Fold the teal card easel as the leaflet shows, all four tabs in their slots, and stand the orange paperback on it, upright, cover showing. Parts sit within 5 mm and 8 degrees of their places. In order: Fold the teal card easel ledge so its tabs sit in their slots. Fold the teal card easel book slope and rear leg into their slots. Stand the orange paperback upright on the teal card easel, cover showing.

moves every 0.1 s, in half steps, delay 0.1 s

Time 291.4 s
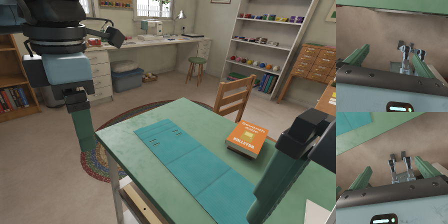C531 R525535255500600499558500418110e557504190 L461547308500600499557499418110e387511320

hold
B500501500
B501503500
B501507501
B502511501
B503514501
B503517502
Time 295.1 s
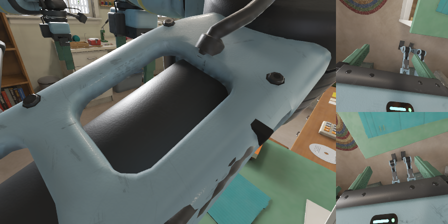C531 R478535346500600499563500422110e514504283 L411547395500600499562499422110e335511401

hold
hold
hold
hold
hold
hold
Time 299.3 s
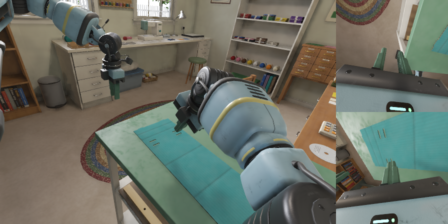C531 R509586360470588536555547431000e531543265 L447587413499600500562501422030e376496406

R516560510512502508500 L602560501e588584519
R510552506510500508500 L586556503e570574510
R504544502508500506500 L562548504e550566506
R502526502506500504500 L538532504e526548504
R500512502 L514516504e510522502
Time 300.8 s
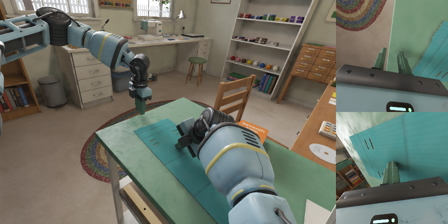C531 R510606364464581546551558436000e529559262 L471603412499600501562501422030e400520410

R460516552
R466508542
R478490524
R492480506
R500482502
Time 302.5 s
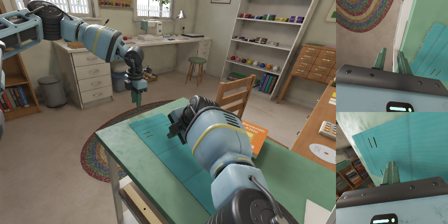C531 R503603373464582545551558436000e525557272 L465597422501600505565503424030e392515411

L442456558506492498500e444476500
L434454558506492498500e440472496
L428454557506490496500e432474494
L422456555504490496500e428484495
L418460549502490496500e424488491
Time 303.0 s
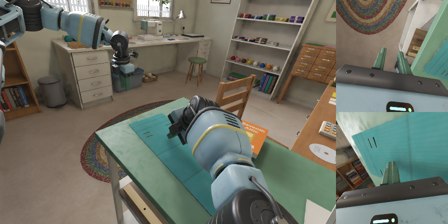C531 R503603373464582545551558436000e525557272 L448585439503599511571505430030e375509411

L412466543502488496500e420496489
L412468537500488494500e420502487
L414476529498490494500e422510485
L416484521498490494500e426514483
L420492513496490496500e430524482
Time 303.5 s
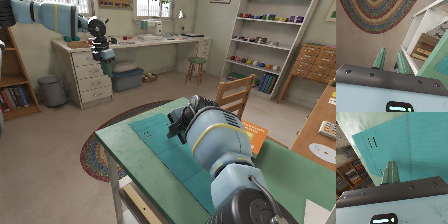C531 R503603373464582545551558436000e525557272 L425575450508599512578502438030e353509408

L426500505494490496500e438532484
L434508498492492496500e442534482
L444512492490494494500e450538484
L452518488490496496500e458544486
L462522484490498496500e464550488
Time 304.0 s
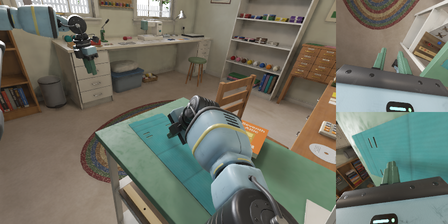C531 R503603373464582545551558436000e525557272 L406575451512599507583494445030e336518403

L474526478488498496500e472550490
L486526476488502494500e484548494
L496528472488504494500e490552498
L506526472488506496500e494552498
L514526470490508496500e502550500
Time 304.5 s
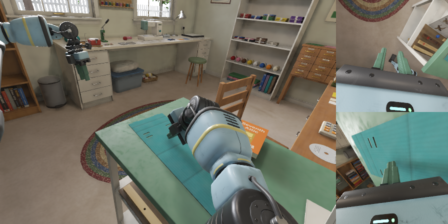C531 R503603373464582545551558436000e525557272 L399582446517598496582483445030e329532401

L522524470490510496500
L528512472492512496500
L532516470492512496500
L536512472492512496500e522538508
L536508474494514498500e526530510
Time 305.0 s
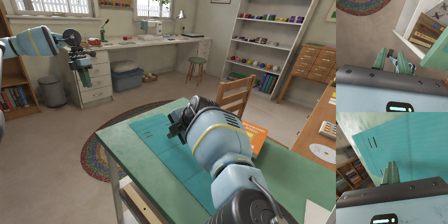C531 R503603373464582545551558436000e525557272 L405587437520597486576475440030e332546402

L536504474496514498500e528528510
L536504476496514498500e528526510
L534500478498514498500e528522510
L532498480498512498500e524518508
L528496484498510498500e522512508
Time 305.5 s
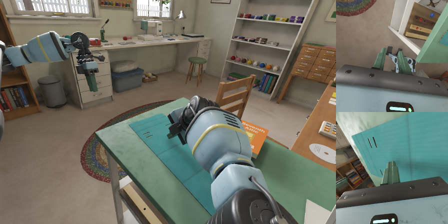C531 R503603373464582545551558436000e525557272 L415589430520596479567471431030e339553405

L524496486500510498500e520512506
L522496488500508498500e518508506
L516498490500506500500
L510498494500504500500
L506500496
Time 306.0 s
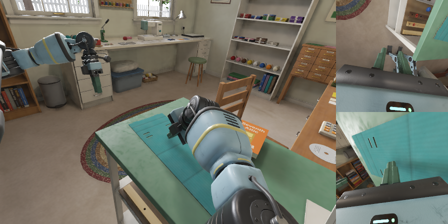C531 R503603373464582545551558436000e525557272 L421588427519596477561470426030e344556406

hold
hold
hold
L538502492506500504500
L578504481510502508500e574516519
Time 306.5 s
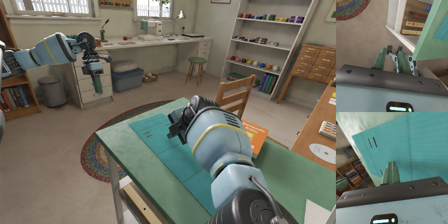C531 R503603373464582545551558436000e525557272 L422588426518596478560471426030e345556407

L606510473512502510500e598498527
L618514471516500512500e610490525
L622520469518502512500e620494517
L620524471518502512500e622492507
L610534473516502512500e616492497
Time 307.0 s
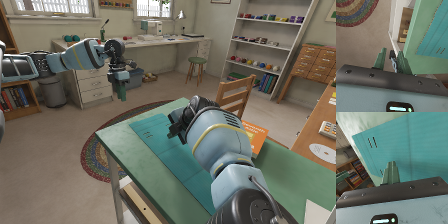C531 R503603373464582545551558436000e525557272 L453592418508599490561488422030e372557412

L598540475514500510500
L572542481512500508500
L548540488508500506500
L522524494
L506508498
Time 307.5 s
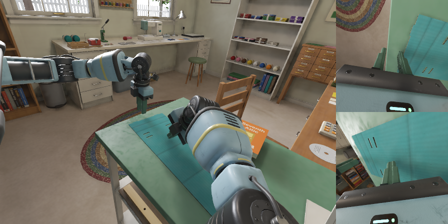C531 R503603373464582545551558436000e525557272 L473602413499600501561501421030e397558409

hold
hold
R502508498 L502510502
R502516498 L504520504
R502524498 L504522502
R502526498 L502518500
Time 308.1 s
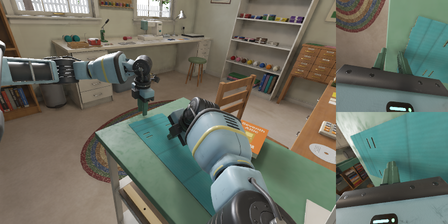C531 R504605373464582545551558436000e525558271 L474604413499600501561501421030e398559408

R502528498 L500514500
R502536498 L500510502
R502538498
hold
hold
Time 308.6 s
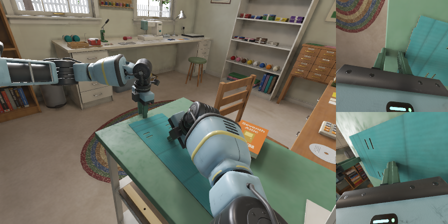C531 R504606373464580547551559437000e524560271 L474607413500600501561501421030e398560408

L506502496
L512500490
L516500486
L514498488
L514494488
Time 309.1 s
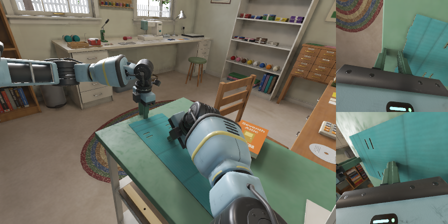C531 R504606373463580547551560437000e525560271 L475607411499600501562502421028e399560407

L514488488
L514484488
L514480488
L514476488
L516474486
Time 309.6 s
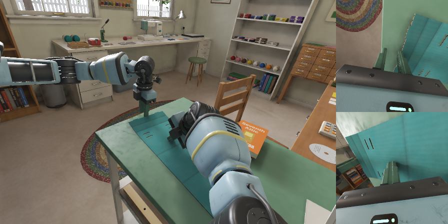C531 R504606373463580547551559437000e525560271 L476603410498600502562503421027e401559407

L516476484
L518478484e510482502
L516480484e510480502
L516486486e506484502
L512494490e506492500
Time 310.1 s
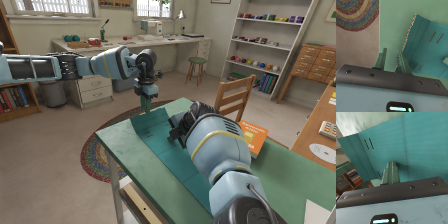C531 R504606373463580547551559437000e525560271 L478596408499600502562502421028e403555408

Le502498500
hold
hold
L500502506486500490500
L494502514474502480500
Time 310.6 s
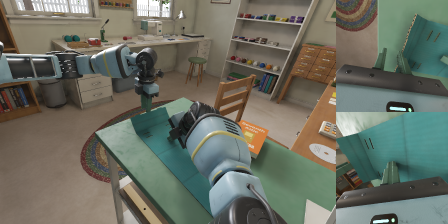C531 R504606373463580547550560437000e525560271 L478595407500600500562500421028e403553408

L494504514470502474500
L498510506468500474500
L504514498468500476500
L508514496468500476500
L510516492468500476500
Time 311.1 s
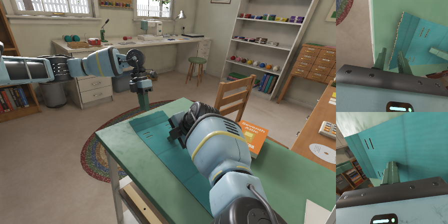C531 R504606373463580547550560438000e525560271 L477597408522593472557464426030e392558410

L512520490470500476500
L514522488470500476500
L516522486470500476500
L518516482476500482500
L520506482484500488470
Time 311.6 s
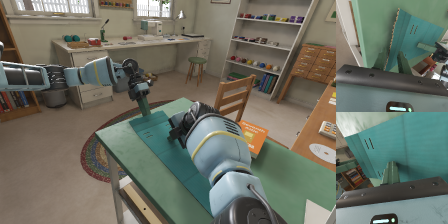C531 R504606373463580547550560437000e525560271 L480601404541575448546434441030e386567408

L518498484
L514498486
L510500492
hold
L504504498506500506500
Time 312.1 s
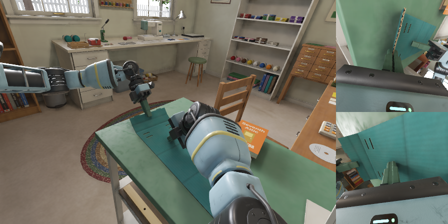C531 R504606373463580547551559438000e525560271 L483600401544570444543429444002e387570407

L504500498514500512500
L508496496522502518500
L510492494530502524500
L512490492532500526500
L512490492532500526500
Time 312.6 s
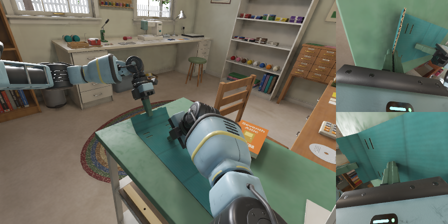C531 R504606373463580547551560437000e525560271 L484598400533585458552447433002e391565408

L514490490532500524500
L514492488532500524500
L514494490532500524500
L510496494532500524500
L502502504532500524500
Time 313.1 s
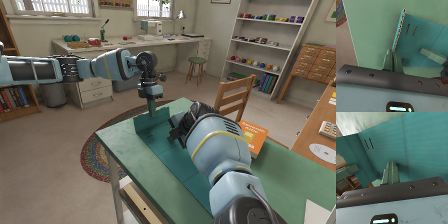C531 R504606373463580547550560437000e525560271 L486596396511598485561481423002e404557407

L494510514532500524500
L488518522532500526500
L488526522534500526500e532470490
L492532518532500524500e534464490
L496532514526500518540e528474490
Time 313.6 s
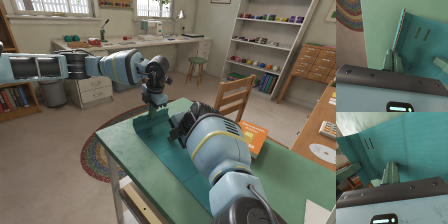C531 R504606373463580547551560438000e524560271 L485599398489599513561517422002e414551404

L500530508504500502540
L506526502482502484538
L510518494472502476500
L512514490472500478500
L510508492482500486500
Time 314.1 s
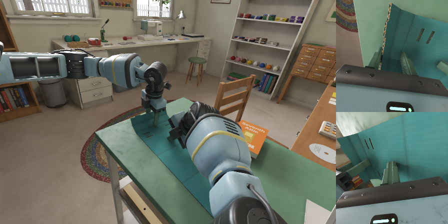C531 R504606373463580547551559437000e525560271 L485604398496600506561507421046e412550405

hold
L504506500
hold
hold
L508500494486500490500
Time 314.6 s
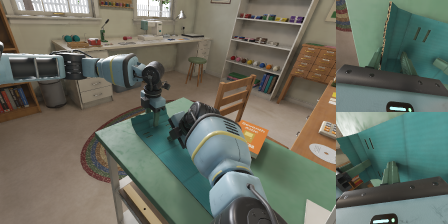C531 R504606373463580547551560438000e525560271 L486605397500600501561500421046e410552406

L514496486472500480500
L518486484468500476500
L520476480470500476500
L524474476470500476500
L528476470468502476500
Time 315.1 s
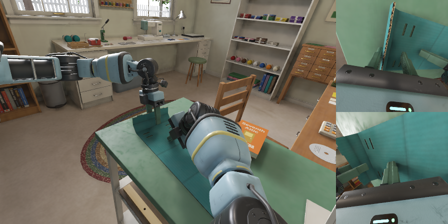C531 R504606373463580547551559437000e525560271 L489600393519596477559470425047e403555408

L528488468470502476500
L528500470472500478492
L520506478480500486500
L510508490490502494483
L504510498
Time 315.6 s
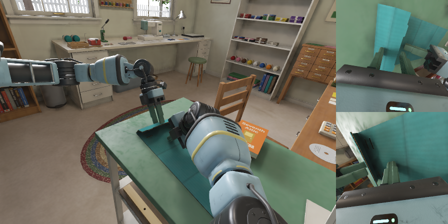C531 R504606373463580547551559437000e525560271 L494598387534584457552446434034e400560407

L500510504
L498510506
hold
hold
hold
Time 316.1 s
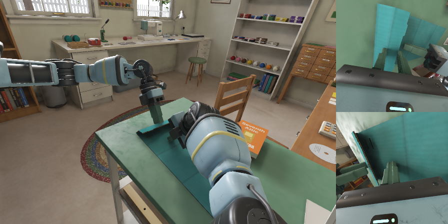C531 R504606373463580547551560438000e524560271 L494598387535583456550444434028e399561407

L496514510508500508503
L492518516514500514503
L490520518516500514500
L490524518516498514500
L490524516514498512500
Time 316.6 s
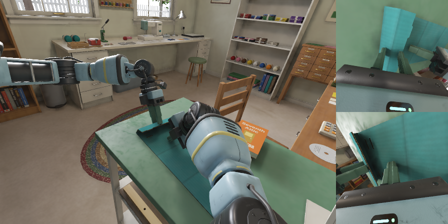C531 R504606373463580547551560438000e524560271 L492600390529589464554454430032e400559407

L494524512510500510500
L494522512508500508491
hold
L494518512
L494518512502500506493
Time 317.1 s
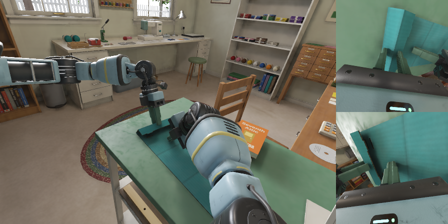C531 R504606373463580547551560438000e524560271 L491601390526592469556460427026e401558407

hold
hold
L494520512506500506500
L494524514516498516500
L494530512528498524500
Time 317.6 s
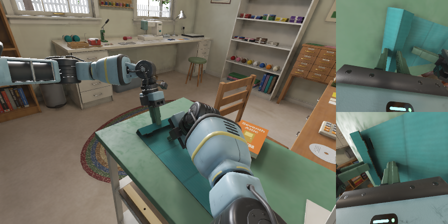C531 R504606373463580547551560438000e524560271 L492601390525592470556461427022e402558407

L494532512532500528497
L494530512530500526500
L494526512520498518500
hold
hold
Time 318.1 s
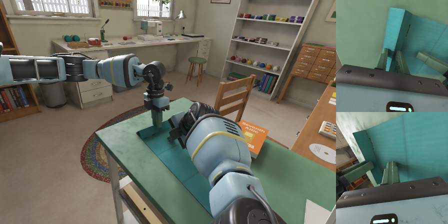C531 R504606373463580547551560438000e524560271 L492603389510599489561486422022e411554405

L492522516504500506500
hold
hold
L492522514492500496500
L494522514484500490500
L496520508490498494500
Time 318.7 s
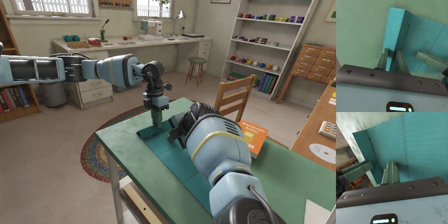C531 R504606373463580547551560438000e524560271 L492603389514598484559479422022e409554405

L502518502502498504500
L504516500516500516500
L504512500524500522507
L502508502518500516500
hold
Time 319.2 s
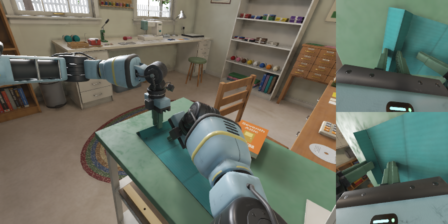C531 R504606373463580547551560438000e524560271 L492603389506600493561490421021e412553404

L502510504500500502508
hold
hold
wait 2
L500512506494500496504
L498516508488500490500
